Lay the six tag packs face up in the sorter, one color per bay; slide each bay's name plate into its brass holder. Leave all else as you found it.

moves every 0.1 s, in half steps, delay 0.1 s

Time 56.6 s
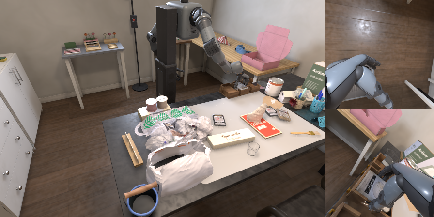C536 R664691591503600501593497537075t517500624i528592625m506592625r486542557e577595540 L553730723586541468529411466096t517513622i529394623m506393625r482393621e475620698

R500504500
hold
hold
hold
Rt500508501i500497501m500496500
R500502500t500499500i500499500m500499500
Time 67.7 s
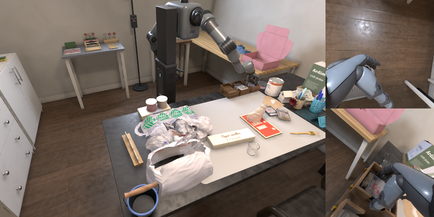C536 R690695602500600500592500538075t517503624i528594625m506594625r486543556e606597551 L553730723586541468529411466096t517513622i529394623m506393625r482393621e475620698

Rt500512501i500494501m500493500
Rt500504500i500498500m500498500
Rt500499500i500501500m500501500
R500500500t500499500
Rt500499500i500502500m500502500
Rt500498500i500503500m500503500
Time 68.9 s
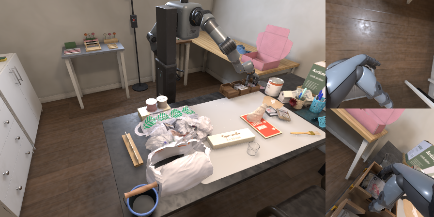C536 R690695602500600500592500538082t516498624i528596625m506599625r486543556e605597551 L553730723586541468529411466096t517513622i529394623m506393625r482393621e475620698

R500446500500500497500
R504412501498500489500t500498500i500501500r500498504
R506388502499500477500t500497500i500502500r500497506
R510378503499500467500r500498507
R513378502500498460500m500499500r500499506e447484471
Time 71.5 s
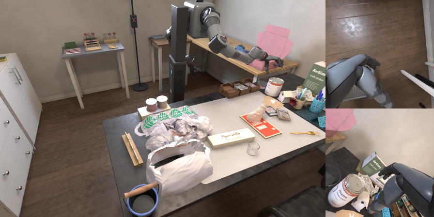C536 R709645566544589485590457513086t516495624i528598625m506598625r487540567e585590539 L607730724572540444518411459096t517513622i529394623m506393625r482393621e526620723

B564495423
B563495425
B559496430
B555496435
B549497441
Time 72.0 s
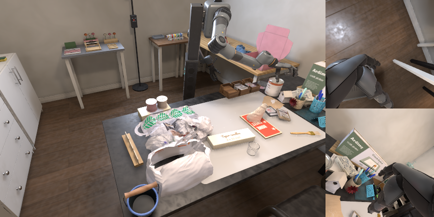C536 R710645529538589473590458486086t516495624i528598625m506598625r487540567e583590539 L659730710553541426505411455096t517513622i529394623m506393625r482393621e580620732

B542497450
R498498500 B535498459
B527498469
R498498502 B517499481
R498498502 B508499492
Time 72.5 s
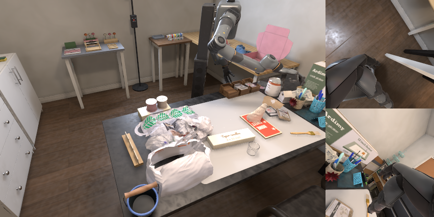C536 R706645505532589467585458470086t516495624i528598625m506598625r487540567e583590539 L688730693539541417497411455096t517513622i529394623m506393625r482393621e615620729

R499496504 L494498503
hold
hold
hold
hold
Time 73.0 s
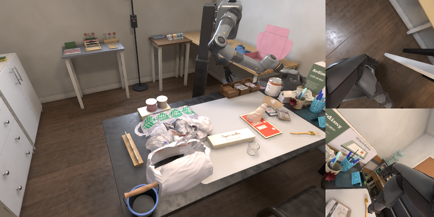C536 R706645505532589466585457469086t516495624i528598625m506598625r487540567e584590538 L689730692538541417496411455096t517513622i529394623m506393625r482393621e617620729

L502500500
hold
hold
hold
R506520497505500507500
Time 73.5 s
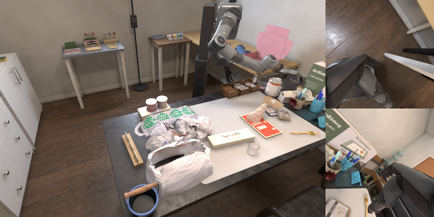C536 R705645504532589466585457469086t516495624i528598625m506598625r487540567e583590539 L690730692538541417496411455096t517513622i529394623m506393625r482393621e617620729

R514542496513498516500
R521572493521498529500
R524594486528498538500
R523602480531500542500e605480459
R524600482531500544500e609504475
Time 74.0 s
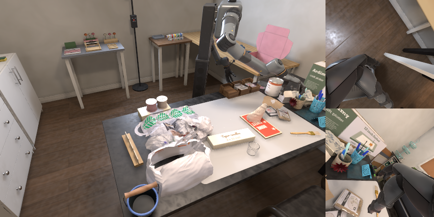C536 R709660503514597481592480466086t516495624i528598625m506598625r487540567e598583529 L690730692538541417496411455096t517513622i529394623m506393625r482393621e617620729

R522596488528498540500
R523584492526498535500
R518560497518498526500
R512534500513498516500
R504516501
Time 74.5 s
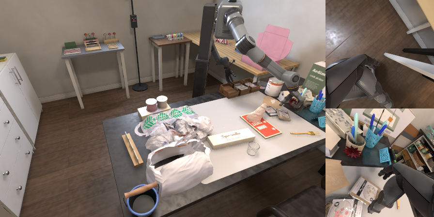C536 R714684501480598504592520468086t516495624i528598625m506598625r487540567e625588527 L690730692538541417496411455096t517513622i529394623m506393625r482393621e617620729

hold
hold
hold
R495526505500500498500t500498500i500502500m500502500
R491552507501500496500
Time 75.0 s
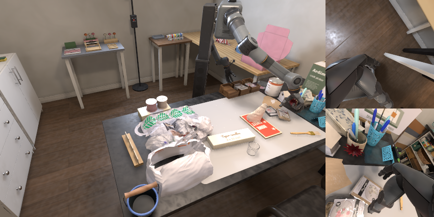C536 R714686501477597507592524469086t516495624i528598625m506598625r487540567e628589528 L690730692538541417496411455096t517513622i529394623m506393625r482393621e617620729

R491554507m500502500
R492540503
R492528503500498500500
R496518503
hold
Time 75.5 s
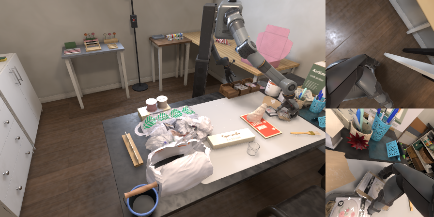C536 R712698502479597507592522469090t516493624i528600625m506600625r487540567e629596531 L690730692538541417496411455096t517513622i529394623m506393625r482393621e617620729

R500502500
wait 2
Rt501505500i500496500m500495500
Rt501510500i499490500m500490500
Rt500502501i500500499m500499500
Rt500507501i500498500m500497500r500500498
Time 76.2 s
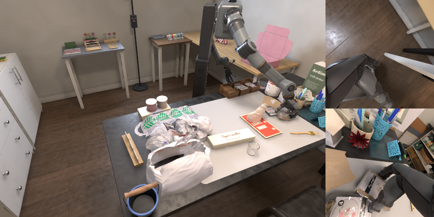C536 R712699502479598507593522469081t517498624i528595625m506596625r487540567e629596531 L690730692538541417496411455096t517513622i529394623m506393625r482393621e617620729

Rt500514501i500496501m500495500r500500497
Rt501518500i499492501m500491500
Rr500500497
Ri500492501m500491500r500500497
hold
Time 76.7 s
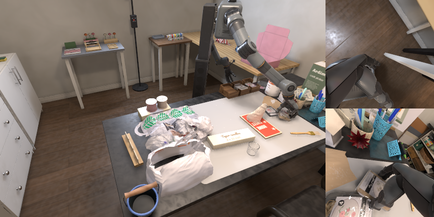C536 R712699502479598507593522469075t517503625i528594625m506595625r487541563e629596531 L690730692538541417496411455096t517513622i529394623m506393625r482393621e617620729

R500498500r500500497
R498486502500502500500
R498466502500502498500
R485450510495512493500r500501497
R468444529489526483500
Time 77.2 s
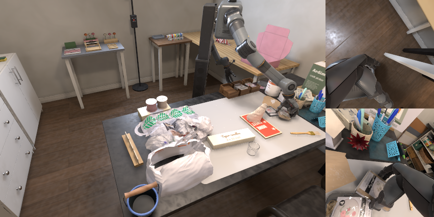C536 R712696503480598507592522469075t517502624i528594625m506594625r487541560e627595530 L690730692537541417496411455096t517513622i529394623m506393625r482393621e617620729

R453444550486538476500
R446444559485544470500
R445444563483548466500r500501499
R443446565480550465500
R441448566481552467500
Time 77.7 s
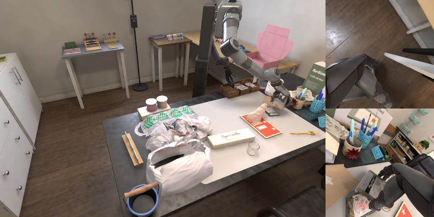C536 R701681514502600498578497437075t517502624i528594625m506594625r487542557e599593533 L690730692537541417496411455096t517513622i529394623m506393625r482393621e617620729

R439452564485554468500
R437458566489556469500
R435468567494556475500e451548578
R434478569501558478500e464544578
R434488571507560481500e473546585
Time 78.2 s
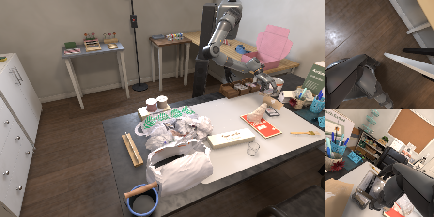C536 R685668531524595479533472410075t517502624i528594625m506594625r486542556e578606553 L690730692538541417496411455096t517513622i529394623m506393625r482393621e617620729

R432496573512562484500e478544592
R431502575516562485500e482540596
R431508575519562489500e485534597
R432514573519562493500e493530598
R434518573520560497500e499524597
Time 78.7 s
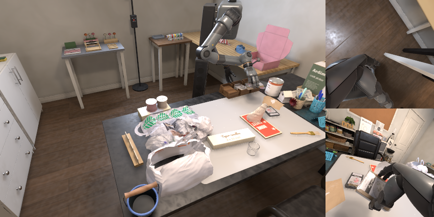C536 R665667551525594476470484406075t517502624i528594625m506594625r486542556e572617582 L690730692538541417496411455096t517513622i529394623m506393625r482393621e617620729

R434526573521560503500e506522620
R436534571524560509500e516516627
R438538568526560510500e521510598
R439538566526558512500e522504576
R443538561524556512500e521500572
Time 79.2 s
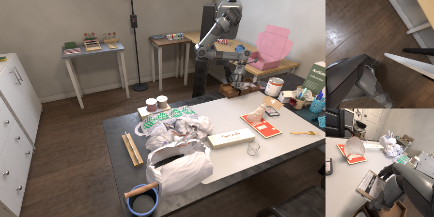C536 R649674568511598485428498431075t517502624i528594625m506594625r486542556e574620605 L690730692537541417496411455096t517513622i529394623m506393625r482393621e617620729

R449534552522548511500
R463524538515534508500
R477512524509520505500
R490504512505508503500
R498502502502502502500
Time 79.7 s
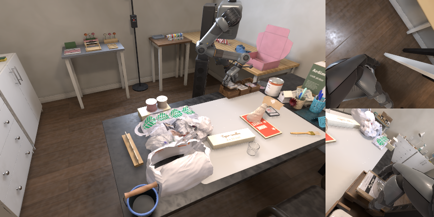C536 R637682581501600499408500462075t517502624i528594625m506594625r486542556e578619620 L690730692538541417496411455096t517513622i529394623m506393625r482393621e617620729

hold
hold
Rt500515500i500494500
hold
R502500490
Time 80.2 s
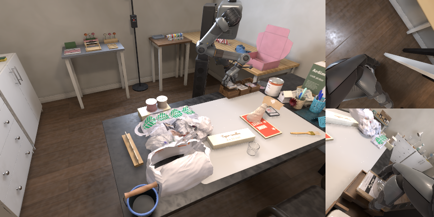C536 R637682581500600500407500463075t517502624i528594625m506594625r486542556e578619620 L690730692538541417496411455096t517513622i529394623m506393625r482393621e617620729

R509504476
R509512478500500502500
R503520491
R500524500
R498526500
